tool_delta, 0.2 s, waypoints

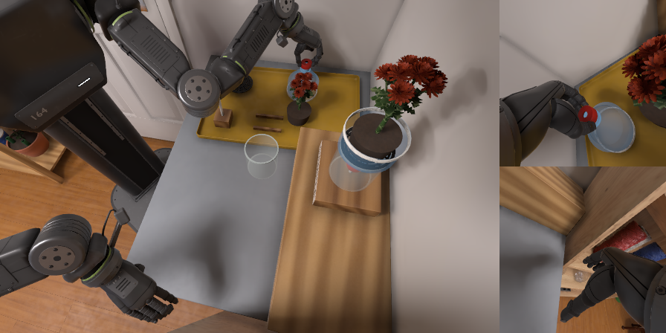R -223 553 17, 0 100 0, 76 0 -64, 81, tips 13 -10 103, 18 89 104, 3 90 105, -11 90 102, -24 88 86. L 139 555 627, 0 100 0, -100 0 -7, 25, tips 14 -20 105, 19 -58 105, 5 -56 105, -9 -36 47, -18 -35 43. Base. Camera 680, -6 89 45, 100 6 0

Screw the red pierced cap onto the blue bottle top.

R500500500 L500500500501501527485t503467487i498516495m499515494r500500500l501501500 B500500500
